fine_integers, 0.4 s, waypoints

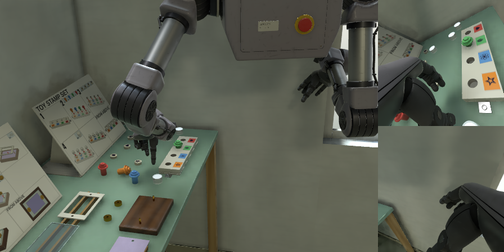R 361 -178 232, 10 57 -82, 98 -19 -1, 96, tips 15 -12 123, 26 105 124, 5 106 125, -16 106 122, -40 102 103. L 199 387 78, 1 0 -100, -97 -26 -1, 52, tips 15 -13 124, 24 -81 125, 5 -81 125, -11 -40 66, -27 -38 60. Base. Camera -1129 215 759, 92 2 -39, 1 -100 -4
36102,-17843,23201,-20585,-16930,-6448,9600,1501,-1203,12307,2592,10541,12444,500,10632,12533,-1610,10617,12175,-3972,10201,10319,19918,38734,7780,-24856,19036,-142,5245,1510,-1320,12439,2354,-8054,12516,500,-8075,12503,-1133,-4027,6568,-2707,-3774,5957,0,0,0

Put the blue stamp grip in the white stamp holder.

36118,-17838,23206,-20593,-16934,-6454,9600,1499,-1201,12307,2592,10539,12445,500,10631,12533,-1610,10615,12175,-3972,10200,10320,15540,44464,7024,-28302,13271,-75,5300,1519,-1287,12440,2322,-8083,12511,500,-8104,12506,-1136,-4030,6550,-2711,-3778,5916,3,0,-4
